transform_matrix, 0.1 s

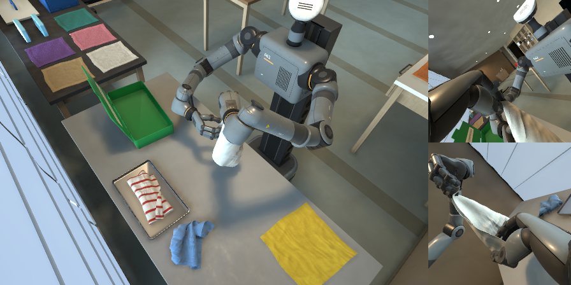R 501 44 230, -71 70 -9, 71 71 0, 24, tips 17 25 123, 25 67 124, 6 65 125, -14 65 121. L 518 98 402, -30 -49 -82, 43 70 -57, 0, tips 12 -42 123, 23 -47 124, 6 -51 126, -13 -48 120. Base. Camera 1023 589 1106, -40 -45 -80, -77 64 3
right matrix: -0.063 0.706 -0.705 0.501 0.062 0.708 0.703 0.044 0.996 0.001 -0.088 0.230; gripper: 0.024; thumb: 0.017 0.025 0.123; index: 0.025 0.067 0.124; middle: 0.006 0.065 0.125; ring: -0.014 0.065 0.121
left matrix: -0.851 0.434 -0.296 0.518 0.526 0.695 -0.490 0.098 -0.007 -0.573 -0.820 0.402; gripper: 0.000; thumb: 0.012 -0.042 0.123; index: 0.023 -0.047 0.124; middle: 0.006 -0.051 0.126; ring: -0.013 -0.048 0.120
base: 0.000 0.000 0.000

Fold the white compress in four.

right gripper: 0.017; thumb: 0.017 0.029 0.123; index: 0.025 0.063 0.124; middle: 0.006 0.060 0.125; ring: -0.014 0.060 0.121
left matrix: -0.850 0.435 -0.297 0.518 0.527 0.695 -0.490 0.098 -0.007 -0.573 -0.820 0.402; thumb: 0.022 -0.079 0.103; index: 0.022 -0.025 0.112; middle: 0.006 -0.036 0.118; ring: -0.012 -0.049 0.120
